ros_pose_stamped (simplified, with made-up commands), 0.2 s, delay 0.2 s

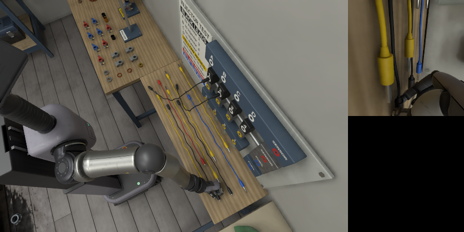R 485 -463 811, 1 -67 -74, 100 0 1, 3, tips 12 29 105, 13 52 106, 5 37 62, -8 34 55. Base. Camera 375 -426 1819, 10 38 -92, 89 -45 -8
pose: {position: {x: 0.4845, y: -0.4627, z: 0.8111}, orientation: {x: 0.660, y: 0.659, z: -0.253, w: 0.258}}
gripper: {position: 0.0032}
thumb: {thumb_x: 0.0119, thumb_y: 0.0288, thumb_z: 0.1051}
index: {index_x: 0.0126, index_y: 0.0525, index_z: 0.1064}
middle: {middle_x: 0.0050, middle_y: 0.0366, middle_z: 0.0624}
ring: {ring_x: -0.0084, ring_y: 0.0335, ring_z: 0.0553}
base: {forward: 0.0000, left: 0.0000, turn_left: 0.000}

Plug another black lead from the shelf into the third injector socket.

pose: {position: {x: 0.4822, y: -0.4642, z: 0.8119}, orientation: {x: 0.660, y: 0.660, z: -0.256, w: 0.251}}
gripper: {position: 0.0001}
thumb: {thumb_x: 0.0140, thumb_y: 0.0446, thumb_z: 0.0988}
index: {index_x: 0.0157, index_y: 0.0353, index_z: 0.0992}
middle: {middle_x: 0.0050, middle_y: 0.0368, middle_z: 0.0585}
ring: {ring_x: -0.0084, ring_y: 0.0336, ring_z: 0.0520}
